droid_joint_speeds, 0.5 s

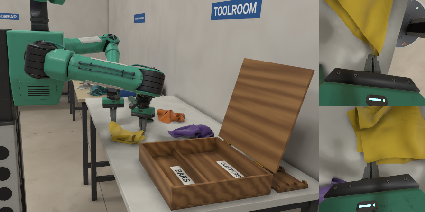R joints 81 18 -103 99 78 -75 32, 517 -1 882, 0 0 -100, -78 62 0, 2. L joints 98 35 -127 130 -107 62 4, 388 145 898, 0 0 -100, -100 7 0, 3. Torso joints 694. Base. Camera 175 -1433 1378, 28 93 -24, 96 -28 4

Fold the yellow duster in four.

[0.20, 0.13, 0.11, 0.18, 0.19, -0.14, 0.22, 1.00, 0.27, 0.04, 0.12, -0.01, 0.39, 0.07, -0.44, 1.00, 0.001, 0.000, 0.000, 0.000]
